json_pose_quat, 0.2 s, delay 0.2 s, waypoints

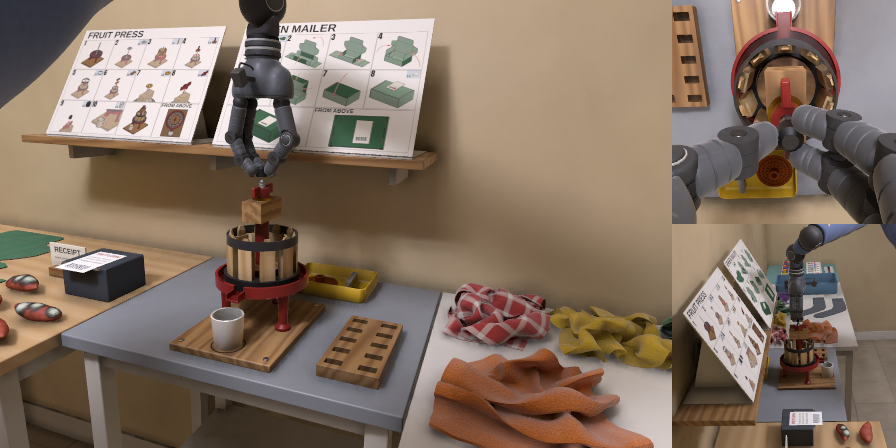R 707 -15 304, 0 0 -100, -20 98 0, 8, tips 0 -15 176, 15 15 177, -15 15 178. Base. Camera 141 -580 395, 79 56 -24, 59 -81 3
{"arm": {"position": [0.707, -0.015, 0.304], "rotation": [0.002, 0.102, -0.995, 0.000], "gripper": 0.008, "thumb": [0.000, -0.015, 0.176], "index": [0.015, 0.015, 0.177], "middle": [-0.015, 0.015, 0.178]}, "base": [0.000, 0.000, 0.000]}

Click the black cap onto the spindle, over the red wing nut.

{"arm": {"position": [0.707, -0.017, 0.300], "rotation": [-0.004, 0.102, -0.995, -0.016], "gripper": 0.000, "thumb": [0.000, -0.008, 0.173], "index": [0.015, 0.009, 0.175], "middle": [-0.015, 0.010, 0.175]}, "base": [0.000, 0.001, 0.000]}
